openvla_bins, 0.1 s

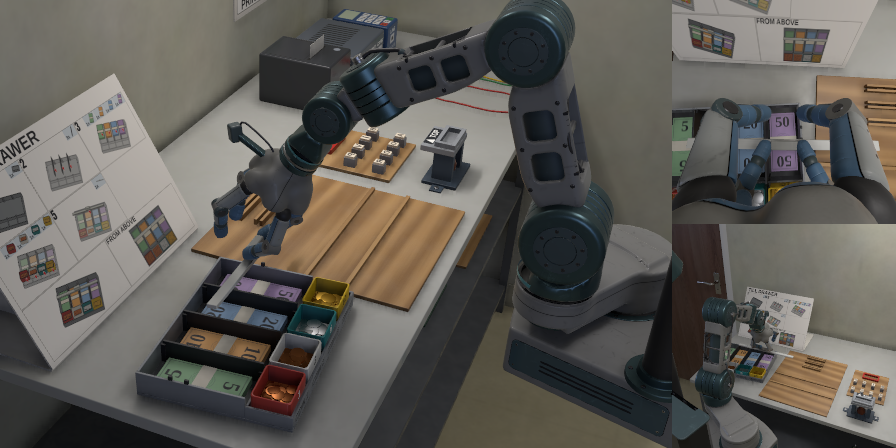R -140 10 1450, -52 62 59, 79 9 61, 55, tips 0 -36 157, 36 0 157, 0 38 157, -38 0 157. Camera 909, 4 -85 -53

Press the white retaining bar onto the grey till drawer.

121 137 114 127 128 126 64 128 128 128 128 128 128 128 128 128 128 128 128
